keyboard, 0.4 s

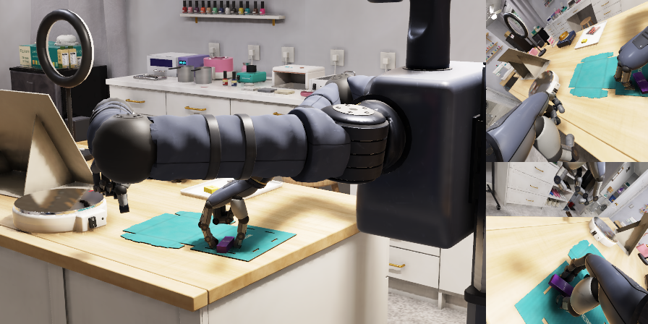R -43 520 1521, 0 100 0, -98 0 22, 34, tips 15 22 125, 24 71 125, 6 71 126, -10 40 66, -21 39 60. L -233 430 1448, 0 100 0, 21 0 -98, 27, tips 16 -18 106, 16 -76 107, 6 -44 74, -10 -40 66, -22 -39 60. Base. Camera 538, 0 23 97, 100 2 0

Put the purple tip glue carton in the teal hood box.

R> x18 thumb 0 8 0 index 0 -8 0 middle 0 -6 0 L> x1
